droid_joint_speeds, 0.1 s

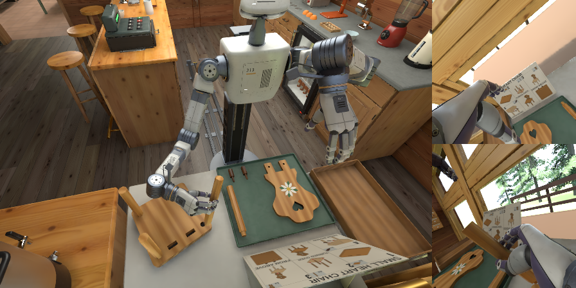R joints 24 23 24 74 89 -90 -15, 568 -319 186, -5 90 -43, 94 19 29, 26, tips 14 27 125, 24 69 125, 4 68 124, -10 40 66, -21 39 59. L joints 108 6 -70 68 66 -98 57, 624 -30 501, 0 0 -100, -100 0 0, 96, tips 15 12 123, 21 -106 124, 4 -106 125, -13 -107 122, -28 -104 102. Torso joints 719. Base. Camera 913 -380 916, -64 14 -76, 22 97 -1

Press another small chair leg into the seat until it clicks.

[-0.12, -0.14, 0.32, -0.02, 0.05, 0.37, 0.57, 0.88, 0.000, 0.000, 0.000, 0.000, 0.000, 0.000, 0.000, 0.000, 0.000, 0.000, 0.000, 0.000, 0.000, 0.000, 0.000, 0.00, 0.00, 0.00, 0.00, 0.00, 0.00, 0.00, 0.00, 0.000, 0.000, 0.000, 0.000, 0.000, 0.000, 0.000, 0.000, 0.000, 0.000, 0.000, 0.000, 0.000, 0.000, 0.000, 0.000, 0.000, 0.000, 0.00]
